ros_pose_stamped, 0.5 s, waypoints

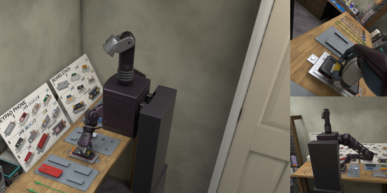R 258 -75 884, -9 1 -100, 0 100 1, 11, tips 14 22 91, 15 55 92, 6 37 58, -8 34 52, -18 34 47. Base. Camera -373 1086 2077, 25 -81 -53, -93 -34 9
pose: {position: {x: 0.2584, y: -0.0747, z: 0.8842}, orientation: {x: 0.002, y: -0.999, z: -0.004, w: 0.044}}
gripper: {position: 0.0114}
thumb: {thumb_x: 0.0142, thumb_y: 0.0217, thumb_z: 0.0908}
index: {index_x: 0.0146, index_y: 0.0548, index_z: 0.0916}
middle: {middle_x: 0.0055, middle_y: 0.0366, middle_z: 0.0575}
ring: {ring_x: -0.0080, ring_y: 0.0340, ring_z: 0.0518}
little: {little_x: -0.0179, little_y: 0.0336, little_z: 0.0466}
base: {forward: 0.0000, left: 0.0000, turn_left: 0.000}

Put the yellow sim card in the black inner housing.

pose: {position: {x: 0.2596, y: -0.0724, z: 0.8775}, orientation: {x: 0.001, y: -0.999, z: 0.006, w: 0.054}}
gripper: {position: 0.0084}
thumb: {thumb_x: 0.0140, thumb_y: 0.0232, thumb_z: 0.0895}
index: {index_x: 0.0151, index_y: 0.0517, index_z: 0.0905}
middle: {middle_x: 0.0055, middle_y: 0.0366, middle_z: 0.0583}
ring: {ring_x: -0.0080, ring_y: 0.0341, ring_z: 0.0517}
little: {little_x: -0.0177, little_y: 0.0331, little_z: 0.0470}
